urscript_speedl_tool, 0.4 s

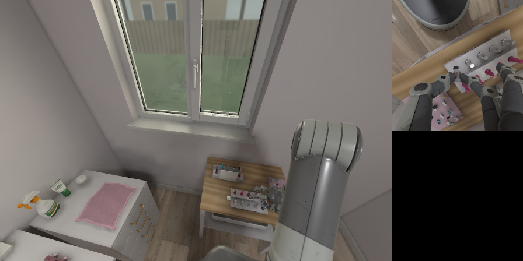R 418 815 335, -15 98 12, -74 -19 64, 6, tips 0 -17 175, 30 95 176, 0 12 178, -30 95 176. Base. Camera 891, 0 62 79, 100 0 0

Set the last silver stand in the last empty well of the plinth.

speedl(in_tool([0.000, -0.001, 0.028, 0.00, 0.00, 0.00]), a=5)
rq_move(255)
set_thumb([0.000, 0.000, 0.000])
set_index([0.000, 0.000, 0.000])
set_middle([0.000, 0.000, 0.000])
set_ring([0.000, 0.000, 0.000])
set_base([0.000, 0.000, 0.000])
